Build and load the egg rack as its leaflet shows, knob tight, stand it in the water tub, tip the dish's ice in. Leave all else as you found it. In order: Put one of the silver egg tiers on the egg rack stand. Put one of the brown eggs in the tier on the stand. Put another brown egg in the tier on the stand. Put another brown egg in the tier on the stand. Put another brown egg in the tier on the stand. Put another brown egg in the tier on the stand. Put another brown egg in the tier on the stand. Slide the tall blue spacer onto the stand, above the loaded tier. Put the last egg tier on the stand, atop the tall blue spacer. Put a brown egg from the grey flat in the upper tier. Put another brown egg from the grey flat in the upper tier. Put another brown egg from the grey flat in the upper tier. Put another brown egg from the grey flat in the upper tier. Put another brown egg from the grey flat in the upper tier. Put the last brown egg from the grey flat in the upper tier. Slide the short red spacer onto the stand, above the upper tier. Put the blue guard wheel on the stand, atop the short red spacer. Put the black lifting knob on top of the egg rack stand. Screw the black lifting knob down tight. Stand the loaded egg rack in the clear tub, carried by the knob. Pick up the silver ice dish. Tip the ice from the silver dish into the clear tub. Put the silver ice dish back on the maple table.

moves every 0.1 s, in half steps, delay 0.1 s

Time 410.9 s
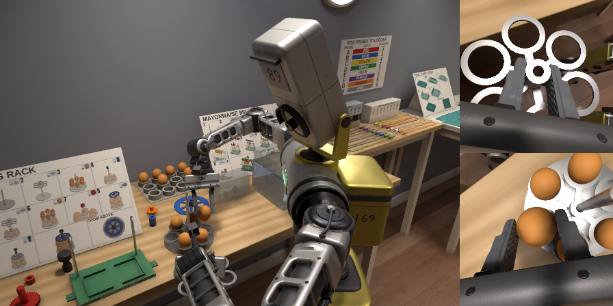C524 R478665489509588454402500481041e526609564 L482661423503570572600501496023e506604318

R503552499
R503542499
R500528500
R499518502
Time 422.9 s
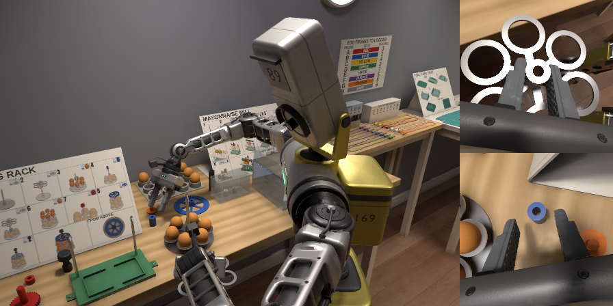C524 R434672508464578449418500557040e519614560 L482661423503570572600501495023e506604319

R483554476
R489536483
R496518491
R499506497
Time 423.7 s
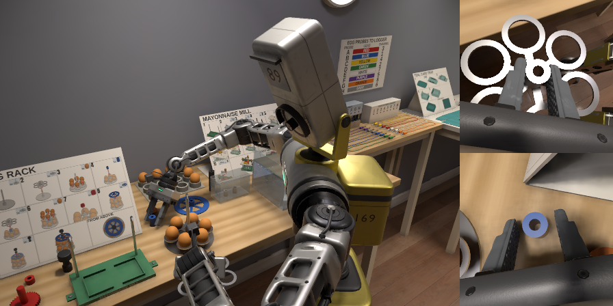C524 R431683504465579450418500558023e514618557 L482661423503570572600501496023e506604319

hold
hold
hold
R501466498
R505430496
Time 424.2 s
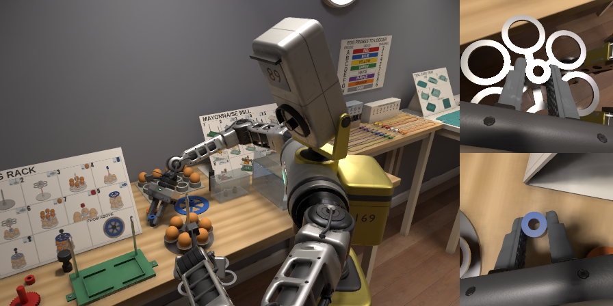C524 R431682504465579450418500558023e515617558 L482661423503570572600500496023e506604319

R522416484
R538420470
R550424460
R557426455
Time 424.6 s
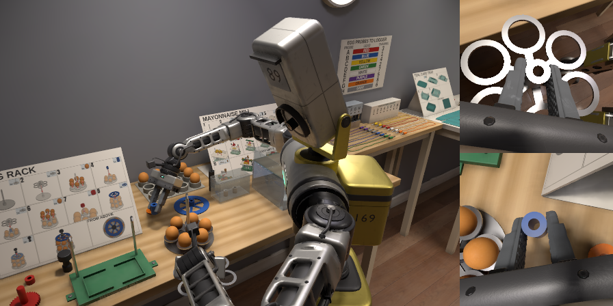C524 R437664499464579450418500558023e520610561 L482661423503570572600500495023e506604319

R559426454
R558426453500502500500
R558428453
R557430455e509472505 Le500502500
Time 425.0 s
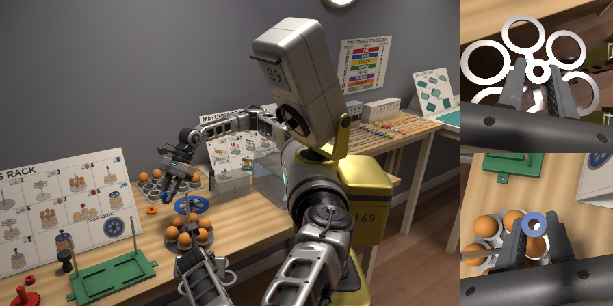C524 R449648489463579451419499559023e525605564 L482661423503570572600500495023e506604319

R549442462
R535456471499500497500
R520476483
hold
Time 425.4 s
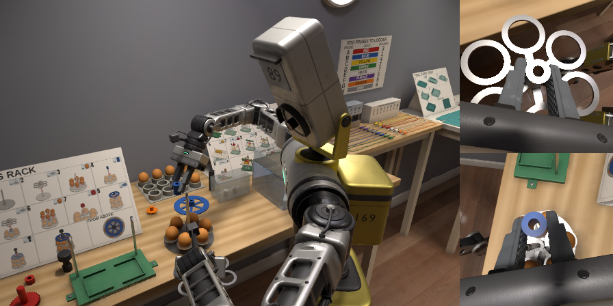C524 R459636482464579451419500559023e525601564 L482661423503570572600501495023e506604318

hold
hold
R516502508
R532506516
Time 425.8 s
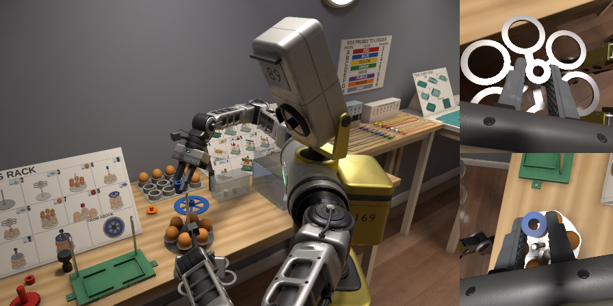C524 R460636482464579450419500559023e526601564 L482661423503570572600500496023e506604318

R529512515
R514516507
R504522502
R502526501
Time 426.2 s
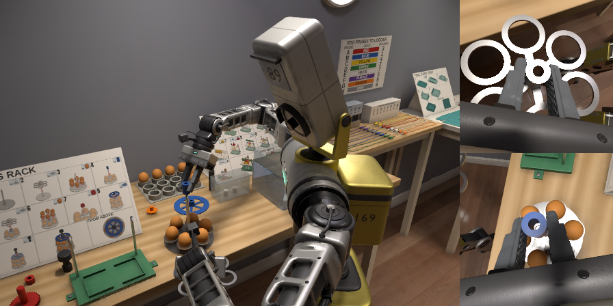C524 R464640484464579450419500559023e531602566 L482661423503570572600500496023e506604318

R502516501
hold
R500500500
hold
R500502500
R500508500
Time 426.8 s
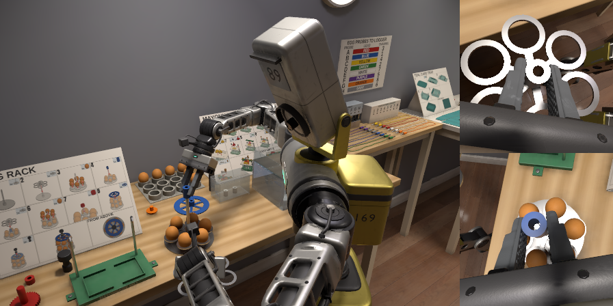C524 R465642484464579450419500559023e532603566 L482661423503570572600501496023e506604318

R498514499
R498510499
hold
R500500500
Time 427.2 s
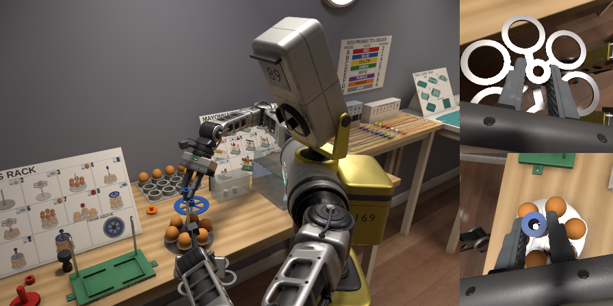C524 R464644484464579450419500559023e531603566 L482661423503570572600501496023e506604318

hold
R500506500
R500528500
R500554500
R500570500
R500576500
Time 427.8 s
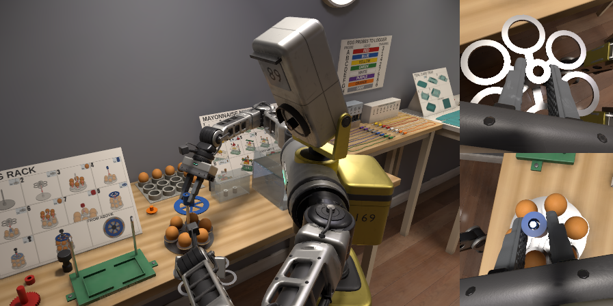C524 R464652484464579450419500559023e531606566 L482661423503570572600501496023e506604318

R500570500
R500560500
R500542500e496506500
R500528500e494498499
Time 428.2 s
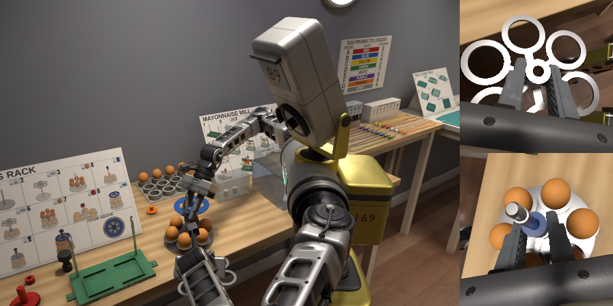C524 R465667484464579450419501559023e530609565 L482661423503570572600501496023e506604318

R500512500e496502498
R500504500500500500517e500502500
hold
hold
